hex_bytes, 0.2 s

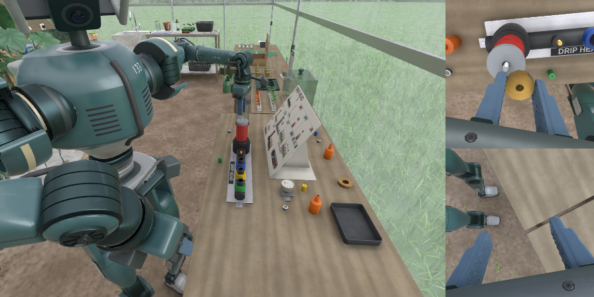R -97 345 230, 15 90 40, 94 -1 -35, 66. L 77 420 909, 0 100 0, -39 0 -92, 30. Base. Camera 648, -1 56 83, 100 1 0

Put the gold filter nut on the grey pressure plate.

80080080080080080067675575C8217F680F75ACF4800800800
